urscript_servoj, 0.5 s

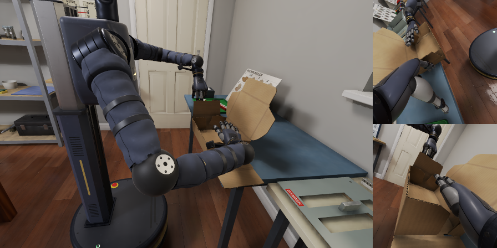R joints 31 46 -50 86 130 -50 -81, 491 -119 774, 1 60 -80, 24 78 58, 30, tips 57 103 74, 27 143 97, 4 154 102, -18 145 97, -40 123 85. L joints 73 63 -80 114 99 -64 -39, 438 202 866, -1 12 -99, -9 99 12, 96, tips 15 13 123, 23 -106 124, 6 -106 126, -10 -40 66, -22 -39 60. Torso joints 632. Base. Camera 209 -732 1182, 17 88 -44, 98 -16 6
servoj([0.5443, 0.8086, -0.8699, 1.5079, 2.2693, -0.8777, -1.4113]) # right
rq_move(175) # right
set_thumb([0.057, 0.103, 0.074]) # right
set_index([0.027, 0.143, 0.097]) # right
set_middle([0.004, 0.154, 0.102]) # right
set_ring([-0.018, 0.145, 0.097]) # right
set_little([-0.040, 0.123, 0.085]) # right
servoj([1.2669, 1.0955, -1.3942, 1.9847, 1.7229, -1.1159, -0.6760]) # left
rq_move(0) # left
set_thumb([0.015, 0.013, 0.123]) # left
set_index([0.023, -0.106, 0.124]) # left
set_middle([0.006, -0.106, 0.126]) # left
set_ring([-0.010, -0.040, 0.066]) # left
set_little([-0.022, -0.039, 0.060]) # left
set_torso([0.632])
set_base([0.000, 0.000, 0.0000])

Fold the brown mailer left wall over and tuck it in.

servoj([0.7313, 0.7995, -0.9331, 1.3397, 2.3424, -1.1404, -1.1406]) # right
set_thumb([0.056, 0.103, 0.074]) # right
set_index([0.026, 0.144, 0.097]) # right
set_middle([0.005, 0.153, 0.102]) # right
servoj([1.2655, 1.0956, -1.3953, 1.9854, 1.7207, -1.1142, -0.6756]) # left
set_index([0.023, -0.106, 0.125]) # left
set_middle([0.006, -0.107, 0.126]) # left
set_ring([-0.010, -0.040, 0.067]) # left
set_little([-0.021, -0.039, 0.059]) # left
set_torso([0.633])
set_base([0.000, 0.000, 0.0004])
